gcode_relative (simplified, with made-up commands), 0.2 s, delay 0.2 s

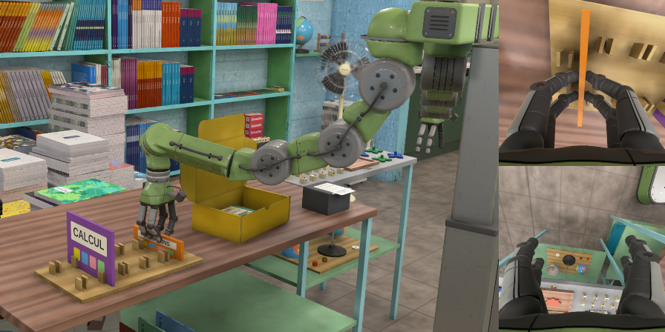R 276 -784 162, 0 0 -100, 0 100 0, 126, tips 18 -74 147, 18 74 147, -18 74 147, -18 -74 147. L 621 329 59, 0 0 -100, 7 100 0, 4, tips 18 10 146, 18 -10 146, -18 -11 146, -18 9 146. Base. Camera -445 1568 675, 52 -82 -25, -84 -55 4

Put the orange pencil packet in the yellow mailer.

T2 G91 G1 X0.2 Y0.3 Z12.3 A0.6 B0.0 C0.0 S0.0
